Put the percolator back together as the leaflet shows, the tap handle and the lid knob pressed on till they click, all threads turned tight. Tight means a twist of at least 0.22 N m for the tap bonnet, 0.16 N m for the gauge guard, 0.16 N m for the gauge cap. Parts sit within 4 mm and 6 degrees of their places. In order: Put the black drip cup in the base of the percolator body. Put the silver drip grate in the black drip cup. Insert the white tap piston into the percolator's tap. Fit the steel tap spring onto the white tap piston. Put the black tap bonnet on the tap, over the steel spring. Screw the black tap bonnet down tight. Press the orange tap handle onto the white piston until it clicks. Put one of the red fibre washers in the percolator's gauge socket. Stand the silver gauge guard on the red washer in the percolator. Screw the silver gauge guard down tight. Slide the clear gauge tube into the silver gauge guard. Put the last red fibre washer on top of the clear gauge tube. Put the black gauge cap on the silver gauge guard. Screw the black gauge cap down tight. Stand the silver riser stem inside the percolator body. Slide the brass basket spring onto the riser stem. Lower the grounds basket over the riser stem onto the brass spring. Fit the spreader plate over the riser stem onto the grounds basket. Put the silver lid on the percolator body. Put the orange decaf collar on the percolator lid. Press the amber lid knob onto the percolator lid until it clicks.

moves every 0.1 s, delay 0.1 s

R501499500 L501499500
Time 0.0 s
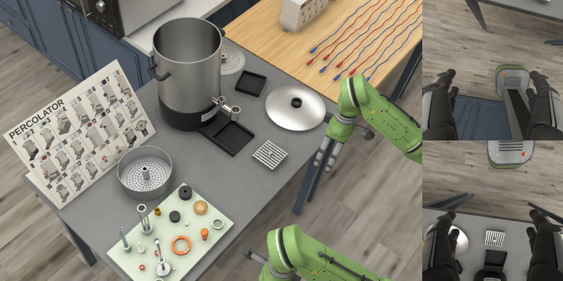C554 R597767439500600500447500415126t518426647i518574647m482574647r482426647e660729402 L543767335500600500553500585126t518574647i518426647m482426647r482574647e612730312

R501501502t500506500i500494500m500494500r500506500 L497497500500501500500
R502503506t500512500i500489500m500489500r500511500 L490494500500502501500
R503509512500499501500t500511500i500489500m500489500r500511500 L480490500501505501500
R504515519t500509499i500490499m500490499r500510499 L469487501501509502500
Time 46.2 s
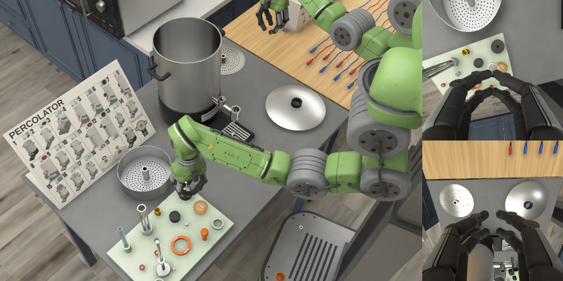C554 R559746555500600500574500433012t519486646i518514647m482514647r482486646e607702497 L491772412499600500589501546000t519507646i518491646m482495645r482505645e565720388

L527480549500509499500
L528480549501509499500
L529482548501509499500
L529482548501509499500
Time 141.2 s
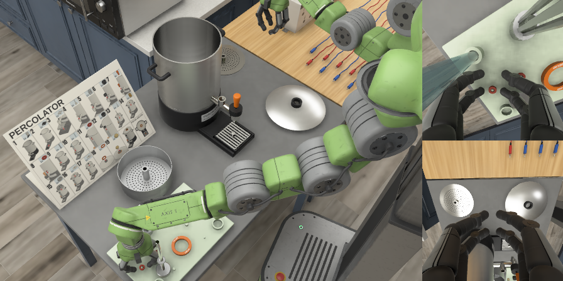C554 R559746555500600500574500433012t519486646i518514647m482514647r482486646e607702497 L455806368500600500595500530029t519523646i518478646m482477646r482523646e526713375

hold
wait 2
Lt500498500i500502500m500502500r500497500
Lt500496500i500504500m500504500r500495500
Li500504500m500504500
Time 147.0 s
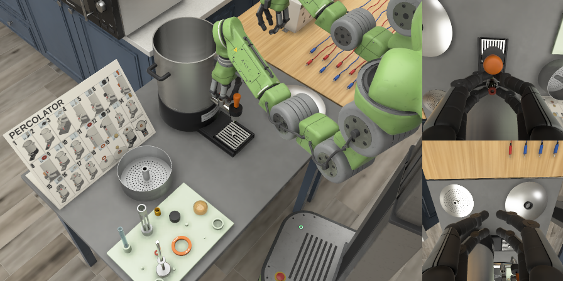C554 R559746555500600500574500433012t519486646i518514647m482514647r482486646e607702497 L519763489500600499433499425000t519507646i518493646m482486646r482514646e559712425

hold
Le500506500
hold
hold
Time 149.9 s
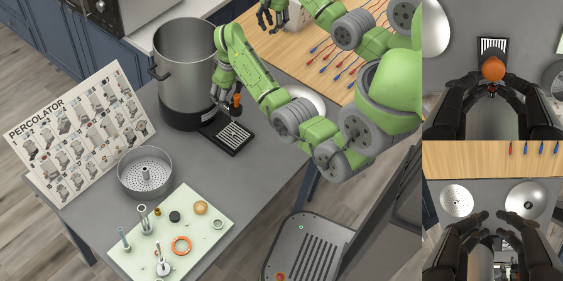C554 R559746555500600500574500433012t519486646i518514647m482514647r482486646e607702497 L519766489500600500433500426016t519517647i518485647m482483647r482517647e559715424

Li500499500r500501500
Lt500499500
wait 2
L500490498
L500480498t500503500i500497500m500497500r500502500
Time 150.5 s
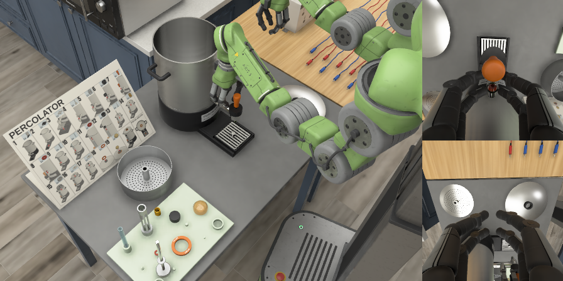C554 R559746555500600500574500433012t519486646i518514647m482514647r482486646e607702497 L519766489500600500433500426020t519518647i518482647m482483647r482518647e559715424

L497471498501497501500t500508500i500492500m500491500r500508500
L494468498502495502500t500509500i500491500m500490500r500509500
L489472493503492503500i500493500
L485479486503490504500
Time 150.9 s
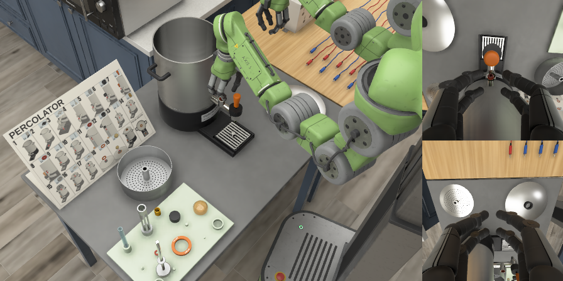C554 R559746555500600500574500433012t519486646i518514647m482514647r482486646e607702497 L517754489498600502437500423035t519526647i518475647m482475647r482525647e559711424

Re499499501 L480488473503487505500e499508484
L476494463504485506500
L474500455503484505500
L474503452502485505500
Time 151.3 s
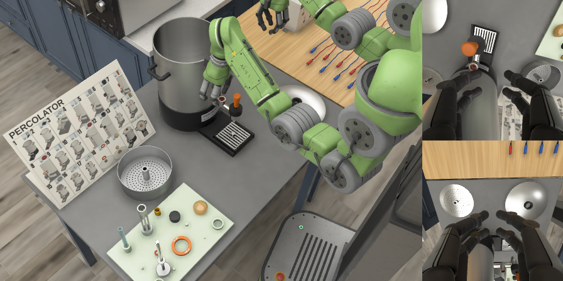C554 R559746555500600500574500433012t519486646i518514647m482514647r482486646e607702497 L508750478489599507452501412039t519527647i518473647m482472647r482527647e559713417

L474506450501486504500
L474507450500486503500
L474507451500486502500
L474508452500486501500
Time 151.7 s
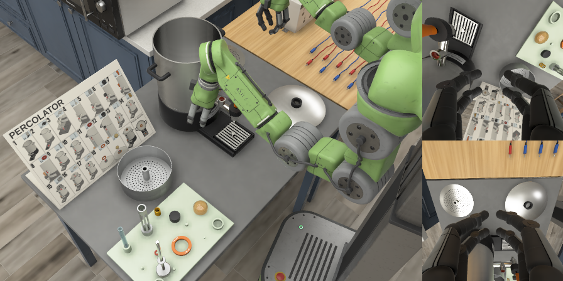C554 R559746555500600500574500433012t519486646i518514647m482514647r482486646e607702497 L497753458484598505471500404039t519527647i518473647m482472647r482527647e560718406

L472508452500485500500
L471508452499485499500
L471508453499484498500
L470508453499484497500
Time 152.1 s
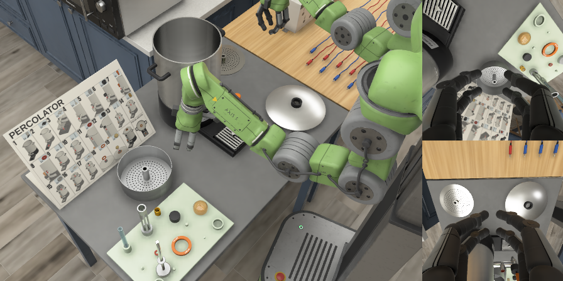C554 R559746555500600500574500433012t519486646i518514647m482514647r482486646e607702497 L485756438484599502492501400039t519527647i518473647m482472647r482527647e558719399

L469507454499485496500
L468507454500486496500
L469506454500488496500
L469506453500489496500
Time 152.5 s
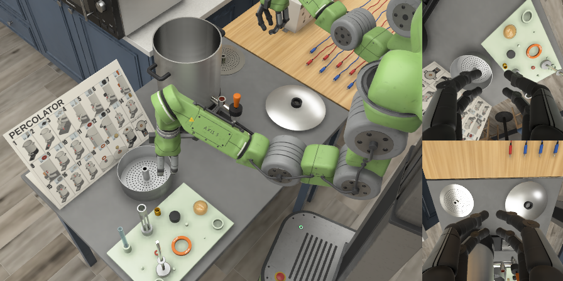C554 R559746555500600500574500433012t519486646i518514647m482514647r482486646e607702497 L472759420490599499513501401039t519527647i518473647m482472647r482527647e550717395

L469506454501490496500
L470506455501491496500
L473506458501493496500
L477507464501494497500
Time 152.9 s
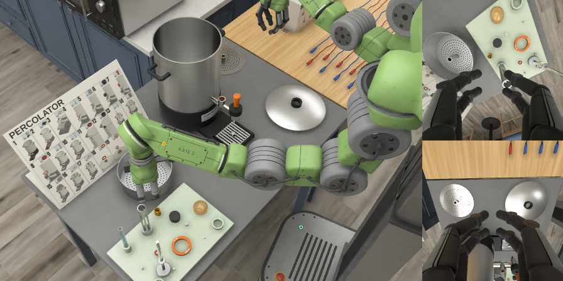C554 R559746555500600500574500433012t519486646i518514647m482514647r482486646e608702497 L460762401497600500526500404039t519527647i518473647m482472647r482527647e539713390

L483507474
L490507483500498500500
L496504492
hold
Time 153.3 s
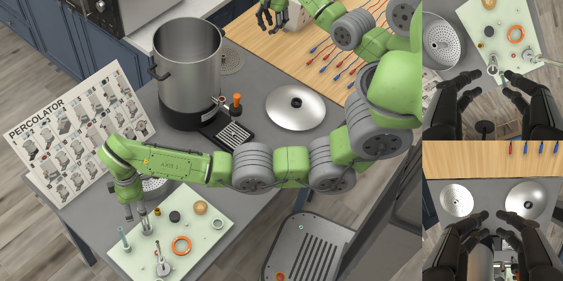C554 R559746555500600500574500433012t519486646i518514647m482514647r482486646e608702497 L453766391500600501531501405039t519527647i518473647m482472647r482527647e530710385

hold
hold
hold
hold
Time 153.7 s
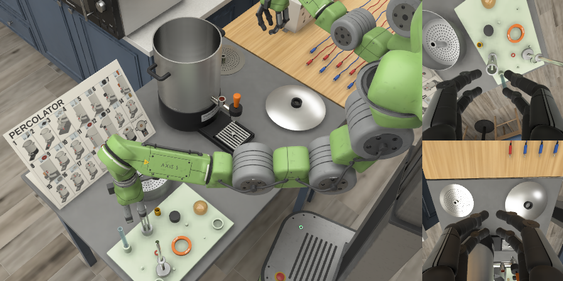C554 R559746555500600500574500433012t519486646i518514647m482514647r482486646e608702497 L453766391500600500531501405039t519527647i518473647m482472647r482527647e530710385

hold
L502500501
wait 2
L501499500
hold
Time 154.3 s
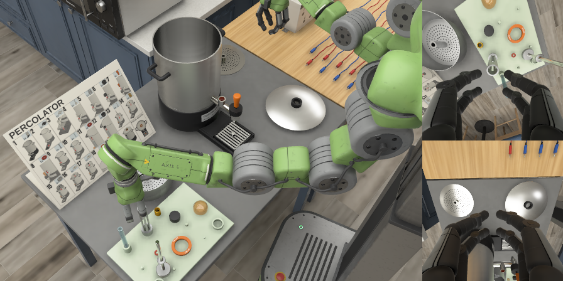C554 R559746555500600500574500433012t519486646i518514647m482514647r482486646e608702497 L453766391500600500531501405039t519527647i518473647m482472647r482527647e531711385

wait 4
L501506499
L501513499499500499500
L502516500
L501513500
